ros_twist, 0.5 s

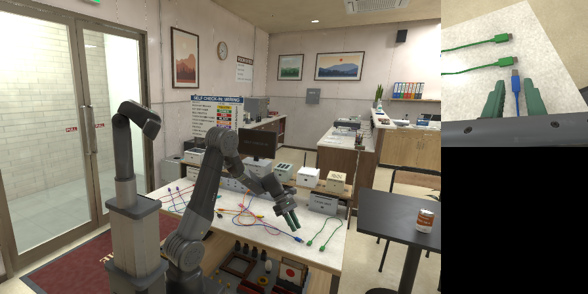R 444 -318 59, -19 -61 -77, -96 29 1, 26. Base. Camera -555 -516 656, 83 50 -24, 51 -86 2

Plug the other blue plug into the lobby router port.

twist: {linear: {x: -0.010, y: -0.024, z: -0.068}, angular: {x: 0.00, y: 0.00, z: 0.00}}
gripper: {position: 0.026}
cmd_vel: {linear: {x: 0.000, y: 0.000}, angular: {z: 0.000}}
